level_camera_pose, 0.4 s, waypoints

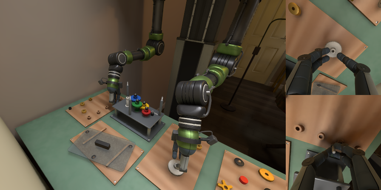R -132 432 597, 0 100 0, 20 0 98, 0, tips 0 -8 145, 12 9 146, -12 5 145. L 144 411 254, 0 100 1, -14 1 -99, 17, tips 0 18 145, 12 -17 147, -12 -17 146. Base. Camera 459, 3 53 85, 100 -6 0
R467608399500600500520500598000t500500500i500500500m500500500 L536603314500600501486501401017t500500500i500500500m500500500 B500500500

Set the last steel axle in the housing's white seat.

R467606399t500506498i500494498m500498499 L536603313500600501486501401017t500499500
